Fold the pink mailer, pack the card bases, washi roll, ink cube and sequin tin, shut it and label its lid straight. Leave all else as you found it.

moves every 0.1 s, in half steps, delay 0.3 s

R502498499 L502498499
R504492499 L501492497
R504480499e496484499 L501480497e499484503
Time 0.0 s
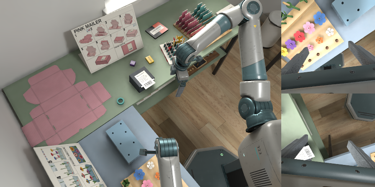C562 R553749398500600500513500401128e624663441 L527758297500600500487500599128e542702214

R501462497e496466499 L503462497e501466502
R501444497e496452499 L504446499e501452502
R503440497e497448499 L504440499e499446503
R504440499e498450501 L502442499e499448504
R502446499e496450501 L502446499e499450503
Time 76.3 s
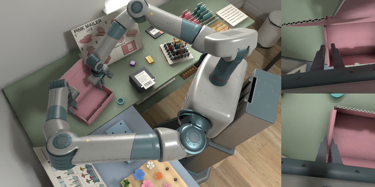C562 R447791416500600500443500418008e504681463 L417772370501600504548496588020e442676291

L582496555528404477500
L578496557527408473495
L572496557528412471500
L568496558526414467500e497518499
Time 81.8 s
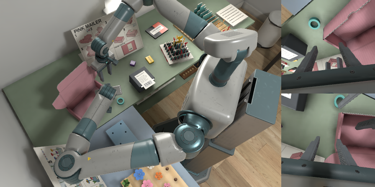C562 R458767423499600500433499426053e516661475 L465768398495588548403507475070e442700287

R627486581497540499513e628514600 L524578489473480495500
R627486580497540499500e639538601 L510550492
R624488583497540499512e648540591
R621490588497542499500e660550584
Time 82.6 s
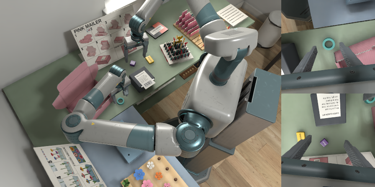C562 R501762454496600496406495466105e562662509 L477786395500600500420500439072e442702320

R582510621495550498505e660574514
R572514629495552498500e639564501
R564518634497552497500
R552522638497552497500
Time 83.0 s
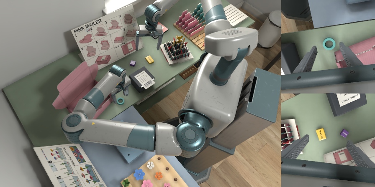C562 R520761473494600495400494493122e594673518 L477786395500600500420500439072e442702320

R543526642495552498500
R535528645496552499500
R529530645496552499500
R527530645496552499500
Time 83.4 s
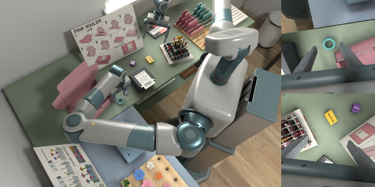C562 R531764496493599493403495524127e618683518 L477786395500600500420500439072e442702319

R526536642497550497500
R523546634497548499500
R519560610497540499500
R512574574500526500500
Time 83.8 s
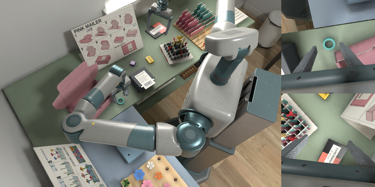C562 R536770521491599490416498553127e626688516 L477786395500600500420500439072e442702319

R509568542502514499500
R502544516
hold
hold
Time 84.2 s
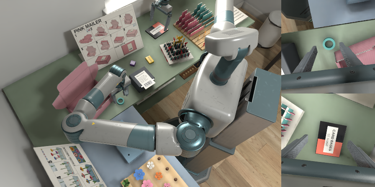C562 R540780541490599489431501573127e623689517 L477786395500600500420500439072e442702319

hold
hold
hold
R501498496
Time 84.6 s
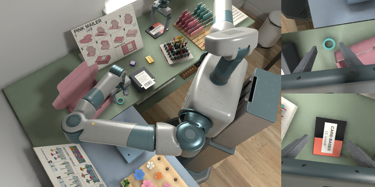C562 R540786543490599490433500574127e621690517 L477786395500600500420500439072e442702319

R502496493
hold
hold
hold
R499518503 L499522496
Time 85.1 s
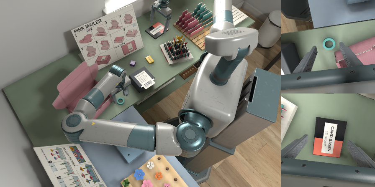C562 R540786543490599491433500574127e621690517 L477786395500600500420500439072e442702319

R496540508 L498542494
R496550508 L498550494
R497542503 L499542496
R500524500 L501526497
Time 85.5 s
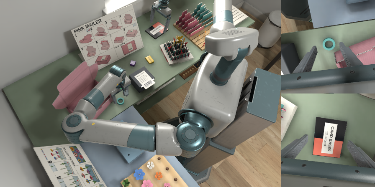C562 R540787543490599491433500574127e621690517 L477788395500600500420500439072e442702319

hold
hold
hold
R501496497500500500475 L501500497500500500467
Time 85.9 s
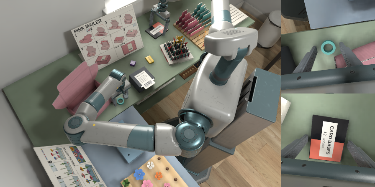C562 R540794544490599490433500574127e617692518 L476795395500600500420500439072e443708319

hold
L501498497
hold
R499484498 L501484497
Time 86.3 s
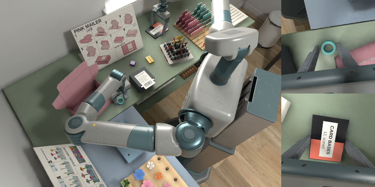C562 R540794544490599490433500574107e617692518 L477795395500600500420500439045e443708319

R501460497501500502493 L501462497502500499494
R501434497501502502504 L499436498
R503414497 L501416497
R501404496500500500500e515482495 L501406497
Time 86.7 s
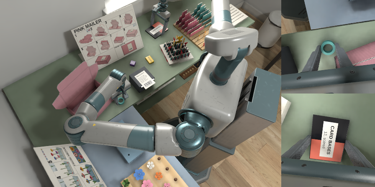C562 R539793544490599490433500574108e617692518 L477794395500600500420500439044e443708319

R501406497e509482495 L501408497498500501500
R501424497e504484499 L499426498
R501456497 L501458497
L501482497
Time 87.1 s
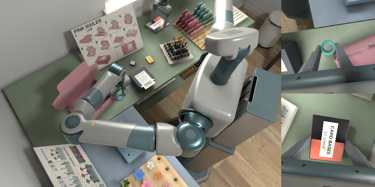C562 R540779544489599491433499575108e622690517 L477779395500600501420501439044e442700318

R501494497
hold
L501498497
R497492480 L489494483500498500500
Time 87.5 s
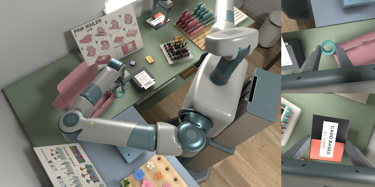C562 R540772544489599491433500574108e624688517 L477772395500600500420500439044e441694318

R490488448500498500500 L472486457500494500500
R480482409 L449478425502490499500e492480407
R475476377500496500500 L430474396502486499500
R470472360500496500500 L418474381500484500500
R470470353500494500500 L414476374498484501500
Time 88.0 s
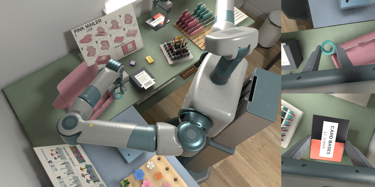C562 R538771539490599491433500574108e624688517 L474771391500600500422500438044e441693315

R470472351 L414480374498484501500
R470474351497494499500e460480508 L414484374498482501500e526486361
R470474351e447474511 L414488374500482500500e535488368
R467472350498494501500e434468511 L411492373500482500500
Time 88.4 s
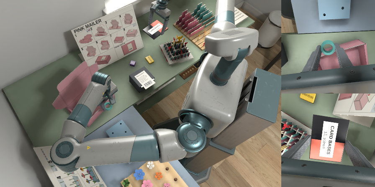C562 R533767516490599492431499572108e625688516 L459767371500600500428501431044e441690291

R461474352498494501500 L418496381498484501500
R456478354498494501500 L431500397498486501500
R446482358497494499500 L450500427499490503500
R437486361e350454497 L473500461
